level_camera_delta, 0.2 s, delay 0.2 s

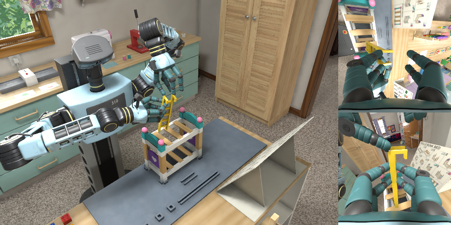R -48 553 841, 85 14 51, 47 24 -85, 5, tips 19 -14 130, 19 8 129, -19 10 130, -19 -12 130. L -10 475 836, 29 91 -31, 59 -42 -69, 49, tips 18 33 131, 19 -32 131, -19 -31 131, -19 33 131. Base. Camera 923, -2 57 82, 100 4 0

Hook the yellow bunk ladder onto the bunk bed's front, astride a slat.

R502504502500500502495t500522489i499473483m499470480r499531481 L496498497506500507501t500500500i500499500m500504498r500500500 B500500500
